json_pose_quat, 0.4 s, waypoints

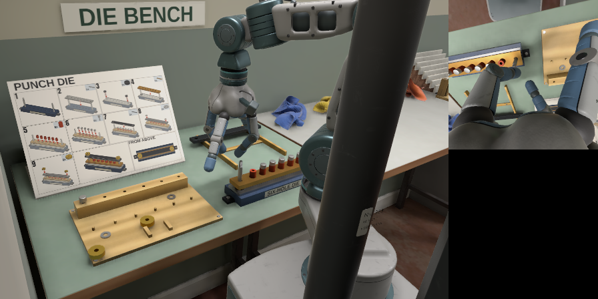R 409 73 129, 0 -1 -100, 72 70 -1, 20, tips 0 -20 158, 121 0 141, 0 19 157, -123 0 139. Base. Camera -296 411 514, 81 -37 -44, -40 -92 4
{"arm": {"position": [0.409, 0.073, 0.129], "rotation": [0.000, -0.389, -0.921, 0.004], "gripper": 0.020, "thumb": [0.000, -0.020, 0.158], "index": [0.121, 0.000, 0.141], "middle": [0.000, 0.019, 0.157], "ring": [-0.123, 0.000, 0.139]}, "base": [0.000, 0.000, 0.000]}

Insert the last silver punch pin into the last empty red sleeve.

{"arm": {"position": [0.424, 0.231, 0.121], "rotation": [0.002, -0.388, -0.922, 0.002], "gripper": 0.019, "thumb": [0.000, -0.019, 0.158], "index": [0.124, 0.000, 0.139], "ring": [-0.124, 0.000, 0.138]}, "base": [0.000, 0.000, 0.001]}
